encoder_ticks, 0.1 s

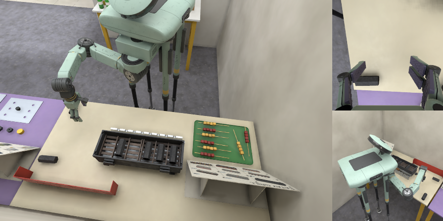R joints 100 94 -79 126 -79 97 -82, 533 -225 101, 0 0 -100, 94 34 0, 101. Torso joints 606. Base. Camera 864 457 985, -52 -21 -83, -40 92 2
3181,3121,1155,3480,1144,3147,1113,101,606,0,0,2048

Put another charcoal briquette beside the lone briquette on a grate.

3245,3102,1131,3433,1105,3150,991,101,606,0,0,2048
